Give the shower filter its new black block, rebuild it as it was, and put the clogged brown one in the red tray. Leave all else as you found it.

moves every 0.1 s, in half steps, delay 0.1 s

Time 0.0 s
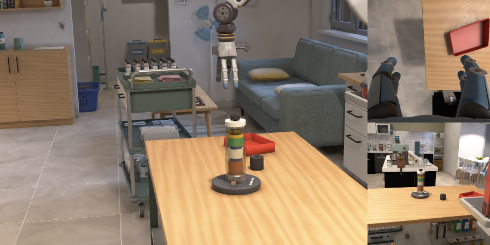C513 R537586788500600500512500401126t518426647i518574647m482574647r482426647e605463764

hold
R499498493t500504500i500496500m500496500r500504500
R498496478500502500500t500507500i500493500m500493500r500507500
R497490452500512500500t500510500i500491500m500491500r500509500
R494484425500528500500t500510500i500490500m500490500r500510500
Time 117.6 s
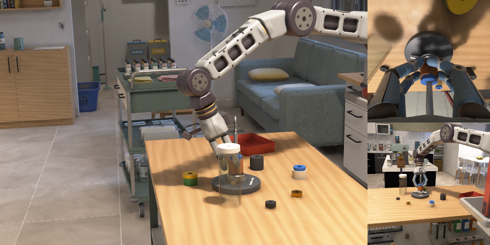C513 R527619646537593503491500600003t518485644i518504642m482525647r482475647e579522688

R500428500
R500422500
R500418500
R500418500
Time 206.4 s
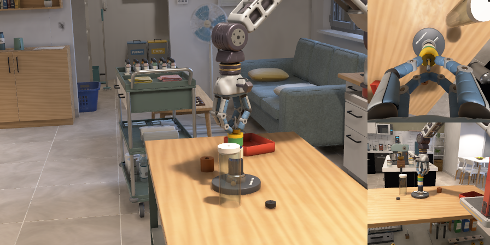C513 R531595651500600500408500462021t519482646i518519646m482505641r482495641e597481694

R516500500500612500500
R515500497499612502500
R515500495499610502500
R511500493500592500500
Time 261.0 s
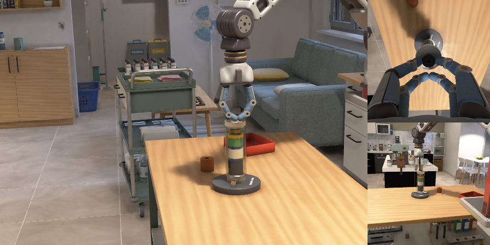C513 R532586642500600500600500503020t518483646i518519646m482506642r482495642e600480691

R487500502500584500500t500521491i500468484m500482491r500518490
R485500505500604500500
R483500509500614500500
R487500511500616500500
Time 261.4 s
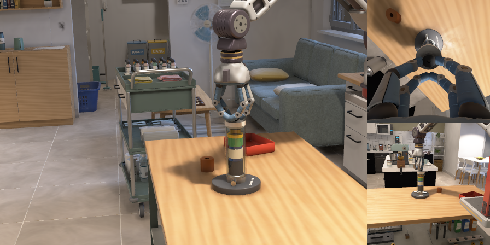C513 R529586643500600500581500441020t518483646i518519646m482505642r482495642e599481692

R489500515500616500500
R491498516500618500500
R496500516500618500500
R497500517500618500500t500520491i500469485m500484491r500517491
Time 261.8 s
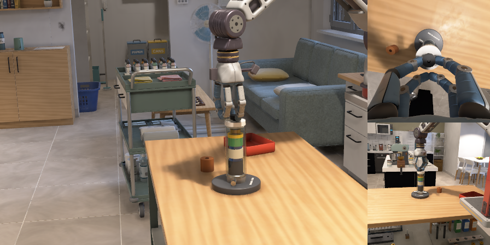C513 R528586646500600500513500401020t518483646i518518646m482505642r482495642e598481693

R502500517500616500500
R504500516500616500500
R508500514500616500500
R511498513500618500500
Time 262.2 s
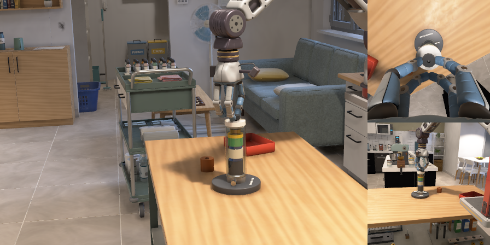C513 R529586649500600500438500422020t518483646i518518646m482505642r482495642e598479695

R513500510500618500500
R515500506500618500500
R517500503500616500500
R516500500500614500500
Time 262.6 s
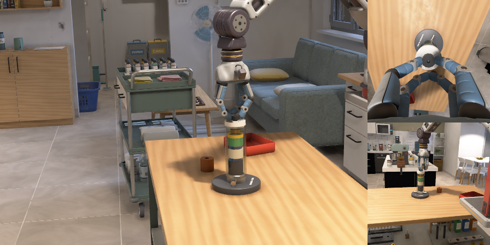C513 R532586651500600500400500491020t518482646i518518646m482505642r482495642e600477696

R513500498500596500500
R509500496500572500500
R506500497502546501500
R504500498502526501500
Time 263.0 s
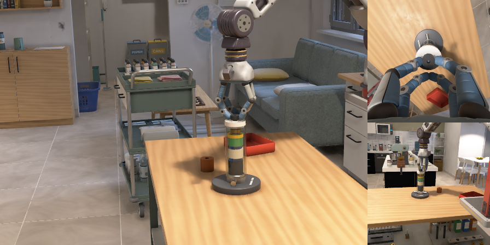C513 R534586651500600500410500543020t518482646i518518646m482505642r482495642e602475696

R501500498500512500500
Ri499470486
hold
hold
R504500498500528500500
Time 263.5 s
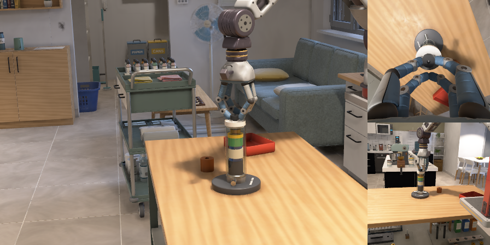C513 R534586650500600500412500547020t517482646i518518646m482505642r482495642e602475696

R505500496500552500500
R505500496500548500500t501520491i499470486
R502500497500526500500i499470486
Ri498471486r500516491
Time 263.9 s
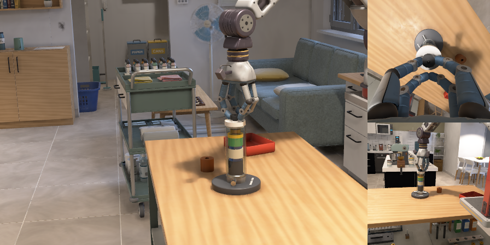C513 R535586650500600500427500569020t517482646i518518646m482505642r482495642e602475696

Ri498471486
Ri498471486
Ri498471486
Ri498471486
Ri498471486
Ri498471486
R501500498500516500500i498471486
R503500495500542500500i498471486
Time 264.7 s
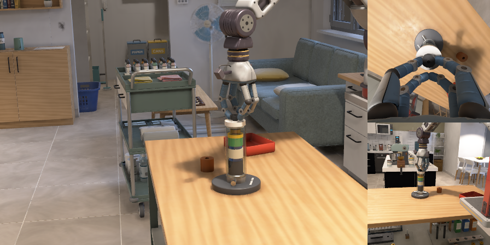C513 R535586650500600500429500570020t518482646i518518646m482505642r482495642e602475696

R504500493500550500500i498471486
R502500497502534501500i498471486
R501500498502516501500i498470486
Ri498471486
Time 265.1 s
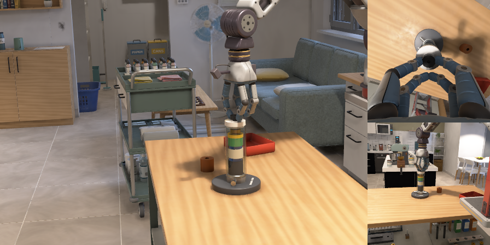C513 R536586649500600500450500586020t518482646i518518646m482505642r482495642e603475695

Ri497471486
Ri497471486
Ri497471486
Ri497471486
Ri497471486
R500500500500506500500i497471486
R500500496500528500500i497471486
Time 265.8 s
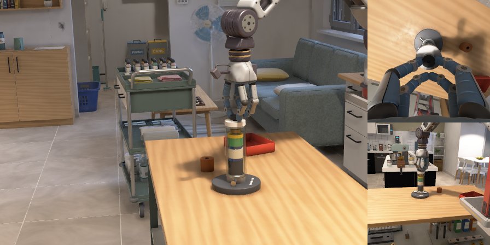C513 R536586649500600500451500587020t518482646i518518646m482505642r482495642e603475695

R502500492500550500500i497471486
R501500494500546500500i497471486
R500500496500526500500i497471486
Ri497471486
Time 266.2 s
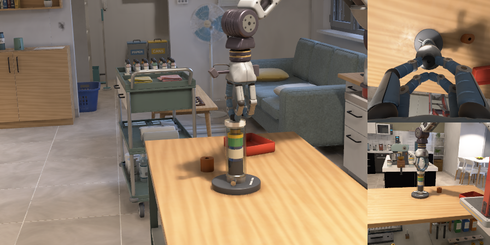C513 R537586648500600500475500597020t517482646i518518646m482505642r482495642e603475694

Ri497471486
Ri496471486
Rt502520491i496471486
Ri496471486
Ri496471486
Ri496471486
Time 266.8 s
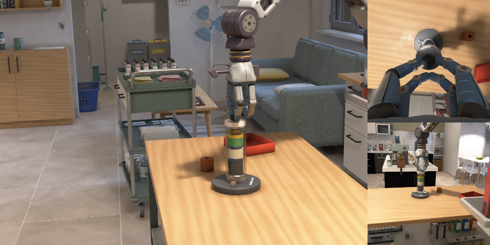C513 R537586648500600500476500597020t518483646i518518646m482505642r482495642e603475694

R499498497499516502500i496471486
R499500493499544502500i496471486
R499500493500552500500i496471486
R499500495500536500500i496471486
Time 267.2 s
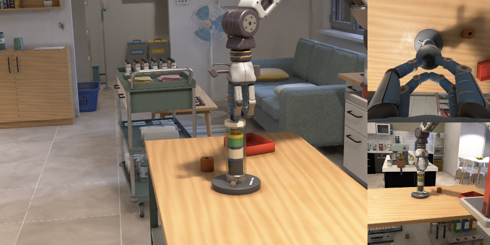C513 R537586647500600500493500600020t518483646i518518646m482505642r482495642e603475694

R499498497500516500500i496471486
Ri496471486
Ri496471486
Ri496471486
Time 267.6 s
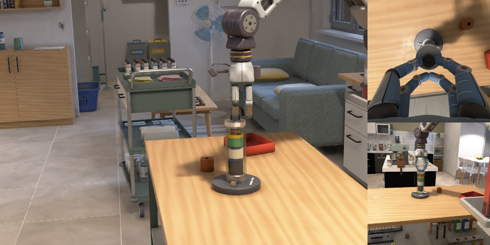C513 R537586646500600500503500600020t518482646i518518646m482505642r482495642e603475694

Ri496471486
Ri496471486
Ri496471486
Rt501515494i497477491m500488494r500512494
R498500499500506500500t500505498i499492497m500496498r500504498
Rt500499500i500501500m500501500r500499500
R500500500500506500500
Rt500499500
Ri500500499m500501500r500499500
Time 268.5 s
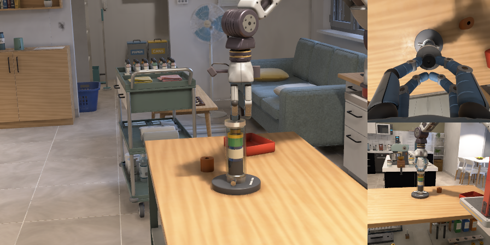C513 R537586646500600500506500600024t518480646i518520647m482507643r482493643e603476694

Rt500498500i500502500m500502500r500498500
Rt501493500i500507500m500510502r500490502
Rt501489500i500510500m500517503r500483503
Rt500492500i500507500m500517503r500483503
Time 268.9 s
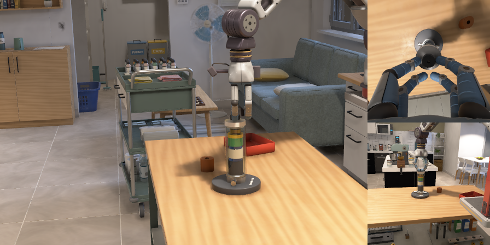C513 R537586646500600500507500600037t518473646i518526647m482516644r482484644e603476694

Rt500497500m500513502r500488502
Rt500501500r500493501
R500494500t500499500i500502500m500506501r500494501
R500484500t500495500i500506500m500508500r500492500
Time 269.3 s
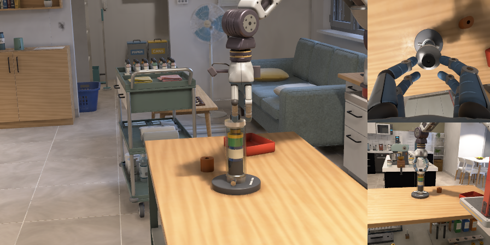C513 R537586646500600500507500600043t518470647i518530647m482529646r482472646e603475694

R499468502500498500500t500491500i500509500m500510500r500490500
R497452505t500489500i500511500m500511500r500489500
R492448518500492500500t500489500i500511500m500512500r500488500
R485458535500486500500t500492500i500509500m500509500r500491500
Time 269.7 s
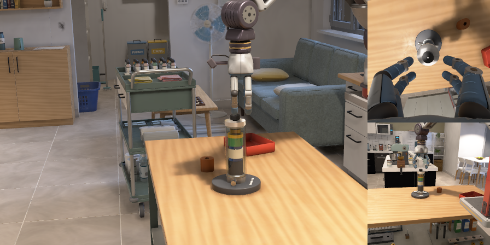C513 R536577648500600500505500600067t518458647i518541647m482541647r482459647e605472696

R475482560500476500500t500495500m500506500r500494500
R465504581500466500500
R460528595500458500500
R459546596500454500500
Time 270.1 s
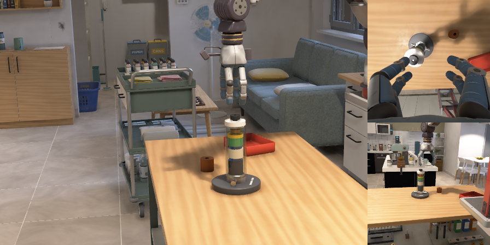C513 R530577662500600500483500599077t518453647i518546647m482546647r482454647e602470704

R460562590500452500500
R461572584500452500500
R465582577502452501500
R470588568502452501500
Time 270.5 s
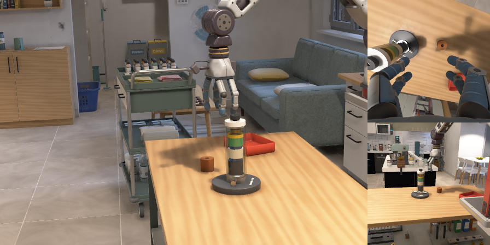C513 R522591680500600500452500588077t518453647i518546647m482546647r482454647e594475710

R473596556500452500500
R476600546500452500500
R482600536500458500500
R487592523501466503500
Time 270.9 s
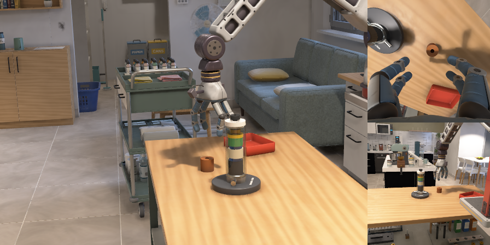C513 R517611689501600500426501568077t518453647i518546647m482546647r482454647e584486712

R493574512499480502500
R498548503
R499526502500498500500
R501512498
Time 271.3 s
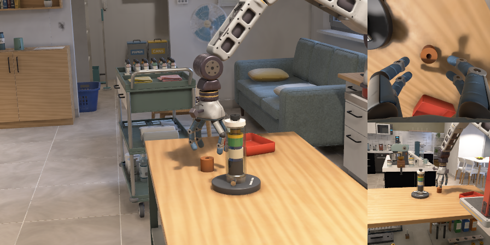C513 R516622691500600500420500560077t518453647i518546647m482546647r482454647e580493712

R500506500
hold
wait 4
R500506500t500504500i500497500m500497500r500503500
R500514500t500507500i500493500m500493500r500507500
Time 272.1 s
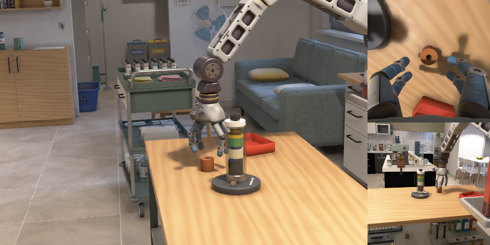C513 R516623691500600500420500560077t518453647i518546647m482546647r482454647e580494712

R500528500t500510500i500490500m500490500r500510500
R502536501t500511500i500489500m500489500r500511500
R502534501t500511500i500489500m500488500r500512500
R500522500t500511500i500488500m500488500r500512500
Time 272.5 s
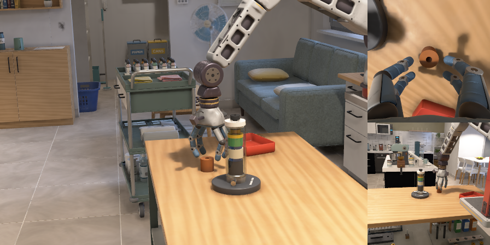C513 R517628691500600500420500560054t518466647i518535647m482536647r482464647e578498711

R500510500t500511500i500488500m500488500r500512500
Rt500511500i500488500m500488500r500512500
Rt500499500i500500499m500488500r500512500
Rt500504499i500493498m500498499r500502499
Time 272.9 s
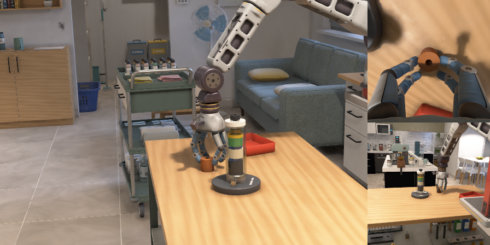C513 R517630691500600500420500560038t518474648i518528648m482521647r482479647e578498711

Rt500507497i500488496m500496497r500504497
Rt500512496i500484495m500493496r500507496
Rm500493497r500507497
Rt500512497i500483496m500494498r500506498
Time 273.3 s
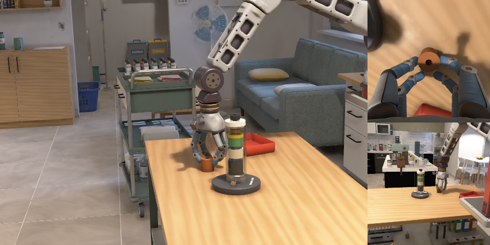C513 R517630691500600500420500560036t518475647i518527647m482514644r482486644e578498711

hold
Rm500499500
hold
R500494500
R500482500
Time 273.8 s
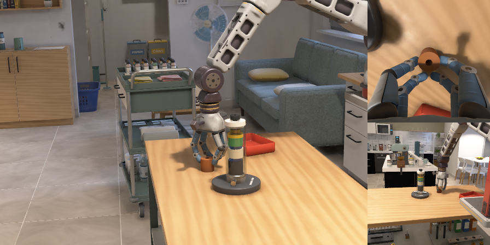C513 R517630691500600500420500560036t518475647i518527647m482511643r482490642e578498711

R505468507500496500500
R512460519500490500500
R526454540500476500500
R540454564500454500500
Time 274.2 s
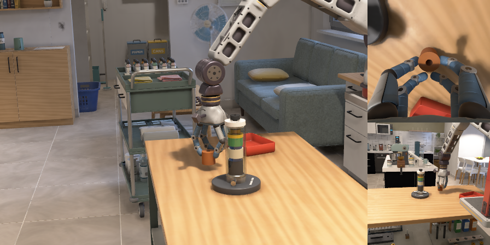C513 R519623695500600500416500554036t518475647i518527647m482511643r482490642e581491714

R551456584500434500500
R555464593500426500500
R558470593500424500500
R559476594501424498500
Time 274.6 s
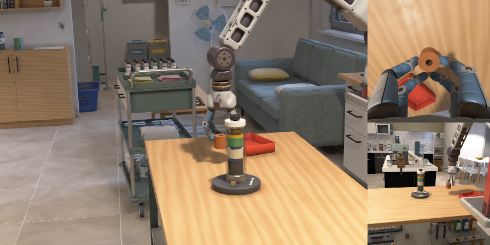C513 R530615712499600500400499509036t518475647i518527647m482511643r482490642e587478724

R560480592501422498500
R559486591501422498500
R560492589500424500500
R560498589500424500500
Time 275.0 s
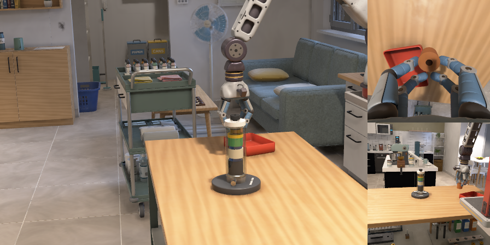C513 R542612731500600500410500457036t518475647i518527647m482511643r482490642e593470735

R556508580500434500500
R544518564503452499500
R532524541503472499500
R516524521
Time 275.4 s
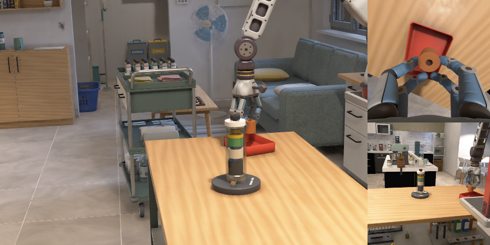C513 R551615744500600500430500429036t518475647i518527647m482511643r482490642e595468743

R505518507
R499512502
R500504500500500500500
hold
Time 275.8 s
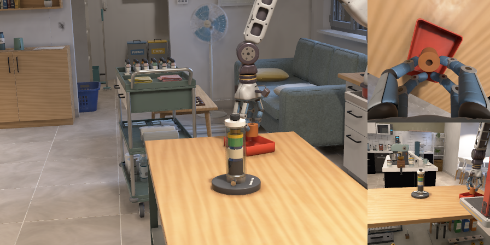C513 R552618745500600500431500428036t518475647i518527647m482511643r482490642e593470744

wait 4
R498512499
R498524499
R498544499
R498552499
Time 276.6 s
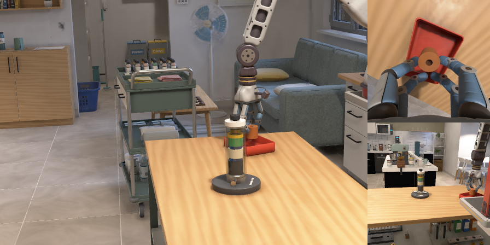C513 R551621745500600500431500428036t518475647i518527647m482511643r482490642e590473744

R498548499
R500530500
R500516500
R500508500
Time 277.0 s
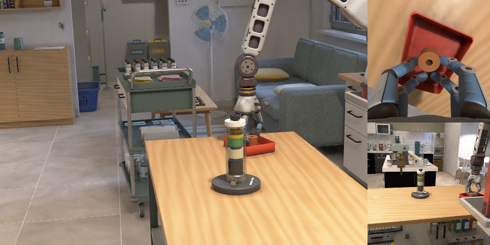C513 R551629745500600500431500428036t518475647i518527647m482511643r482490642e586479744

hold
R500504500
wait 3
R500502500500502500500t500506499i500491498
R500502500500504500500t500501500i500499500
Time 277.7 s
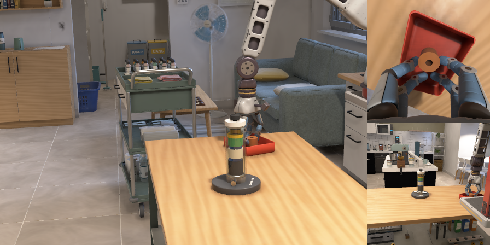C513 R551629745500600500431500428036t518475647i518527647m482511643r482490642e585479744

Rt500499500i500501500m500501500r500499500
hold
Rt500499500i500501500m500502500r500498500
Rt500499500i500501500m500502500r500498500
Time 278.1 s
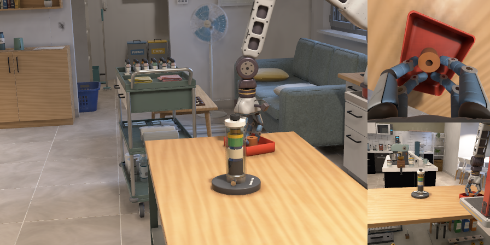C513 R551630745500600500430500429040t518473647i518529647m482512643r482489642e585479744

R500498500t500495500i500505500m500506501r500494501
Rt500492500i500507500m500516503r500484503
Rt500490499i500509499m500520503r500479503
Rt500494499m500517502r500482502
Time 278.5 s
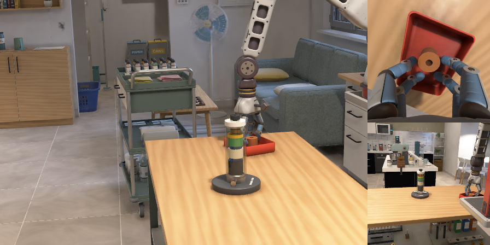C513 R551629745500600500430500429054t518465647i518535647m482525645r482475645e585479744

Rt500498500i500503500m500510501r500489501
Ri500499500m500505501r500495501
R500494500t500498500i500502500m500506500r500495501
R500484500t500494500i500505500m500508500r500492501
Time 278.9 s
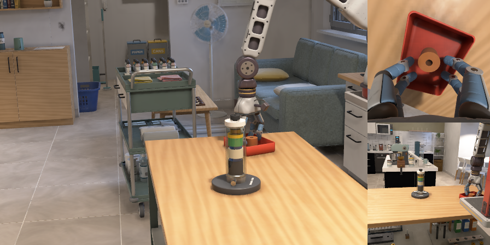C513 R551629745500600500430500429059t518463647i518538647m482536647r482464646e586478744

R500462500t500491500i500509500m500510500r500490500
R502438501t500491500i500509500m500510500r500490500
R504416500i500506500
R514404499
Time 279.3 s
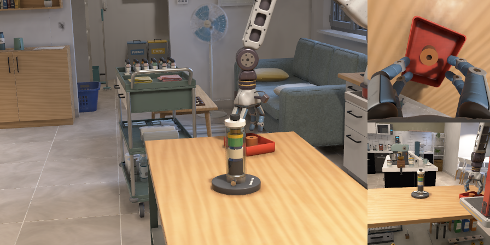C513 R552618745500600500430500429079t518453647i518547647m482547647r482453647e593470744

R523404499
R532410500
R531430499
R524452498
